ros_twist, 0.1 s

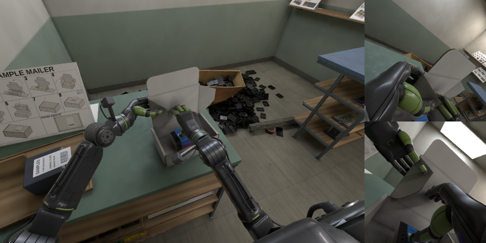R 533 -164 965, 72 9 -69, 69 8 72, 90, tips 16 -6 123, 21 99 125, 4 100 126, -12 100 121, -28 98 106. L 565 -101 1044, 0 -97 -23, -100 0 0, 38, tips 14 -20 124, 21 -73 125, 4 -73 125, -13 -70 122, -27 -72 109. Base. Head -20 45. Camera 98 -28 1431, 66 -24 -71, -34 -94 0

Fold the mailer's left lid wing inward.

right_twist: {linear: {x: 0.000, y: 0.000, z: 0.000}, angular: {x: 0.00, y: 0.00, z: 0.00}}
right_gripper: {position: 0.096}
right_thumb: {thumb_x: -0.010, thumb_y: 0.006, thumb_z: 0.002}
right_index: {index_x: 0.000, index_y: 0.000, index_z: 0.000}
right_middle: {middle_x: 0.000, middle_y: 0.000, middle_z: 0.000}
right_ring: {ring_x: 0.000, ring_y: 0.000, ring_z: 0.000}
right_little: {little_x: 0.000, little_y: 0.000, little_z: 0.000}
left_twist: {linear: {x: 0.011, y: -0.005, z: 0.004}, angular: {x: 0.00, y: 0.00, z: 0.00}}
left_gripper: {position: 0.021}
left_thumb: {thumb_x: -0.006, thumb_y: -0.017, thumb_z: -0.006}
left_index: {index_x: 0.000, index_y: 0.012, index_z: 0.002}
left_middle: {middle_x: 0.000, middle_y: 0.010, middle_z: 0.000}
left_ring: {ring_x: 0.000, ring_y: 0.000, ring_z: 0.000}
left_little: {little_x: 0.000, little_y: 0.010, little_z: 0.000}
cmd_vel: {linear: {x: 0.000, y: 0.000}, angular: {z: 0.00}}
head: {pan: 0.00, tilt: 0.00}
